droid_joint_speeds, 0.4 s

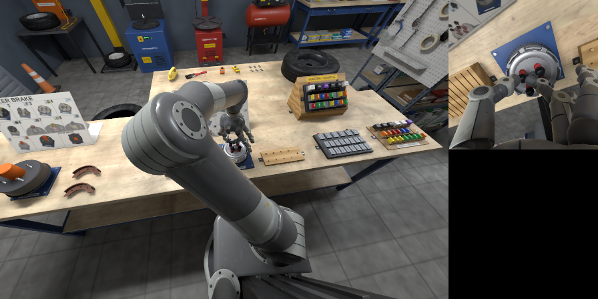R joints -74 40 -78 117 25 73 64, 504 98 128, 0 0 -100, -35 -94 0, 8, tips 0 -18 176, 30 105 171, 0 14 178, -30 105 171. Torso joints 747. Camera 12 154 746, 58 -2 -82, -4 -100 0

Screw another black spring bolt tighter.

[-0.10, 0.52, -0.38, 0.00, 0.28, 0.50, 1.46, 1.00, 0.000, 0.009, -0.004, 0.000, -0.019, 0.010, 0.000, -0.015, -0.005, 0.000, -0.019, 0.010, 0.000]
